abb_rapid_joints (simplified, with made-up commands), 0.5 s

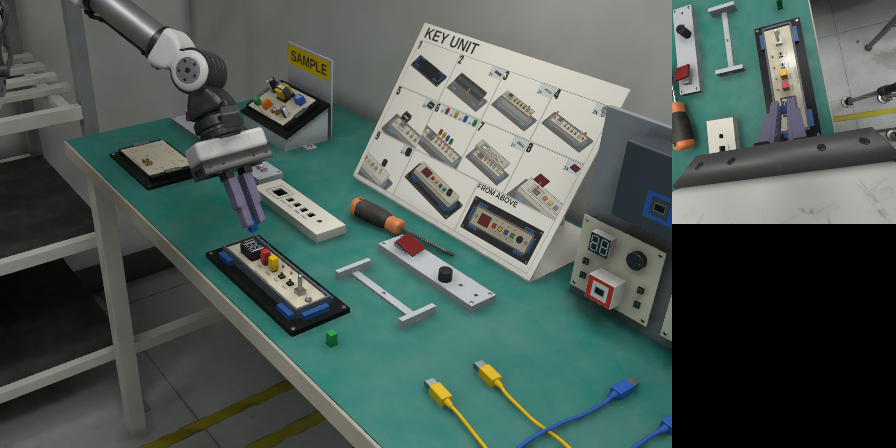R joints -67 106 109 136 67 33 39, 570 -108 77, 1 -60 -80, -100 -2 0, 10. Torso joints 640. Base. Camera 101 -936 602, 52 70 -49, 81 -59 2
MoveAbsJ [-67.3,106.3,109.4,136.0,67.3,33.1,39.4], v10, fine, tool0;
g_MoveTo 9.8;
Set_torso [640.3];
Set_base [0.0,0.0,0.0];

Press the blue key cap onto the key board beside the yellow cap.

MoveAbsJ [-51.0,108.2,112.9,135.1,80.0,25.3,18.4], v200, fine, tool0;
g_MoveTo 0.0;
Set_base [-0.1,0.0,0.0];
